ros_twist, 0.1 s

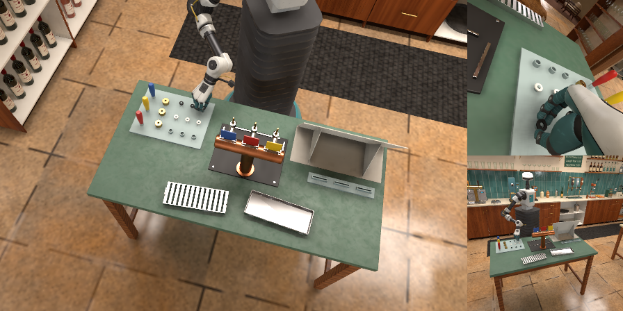R 267 -452 20, 2 -3 -100, 58 -82 4, 14, tips 15 32 124, 23 61 125, 6 60 125, -10 40 63, -21 39 58. Base. Camera 1274 -680 1552, -42 17 -89, 27 96 6

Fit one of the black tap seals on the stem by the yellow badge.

twist: {linear: {x: 0.057, y: 0.044, z: 0.141}, angular: {x: 0.01, y: -0.01, z: 0.26}}
gripper: {position: 0.000}
thumb: {thumb_x: 0.000, thumb_y: 0.000, thumb_z: 0.000}
index: {index_x: 0.000, index_y: 0.000, index_z: 0.000}
middle: {middle_x: 0.000, middle_y: 0.000, middle_z: 0.000}
ring: {ring_x: 0.000, ring_y: 0.000, ring_z: 0.000}
little: {little_x: 0.000, little_y: 0.000, little_z: 0.000}
cmd_vel: {linear: {x: 0.000, y: 0.000}, angular: {z: 0.00}}
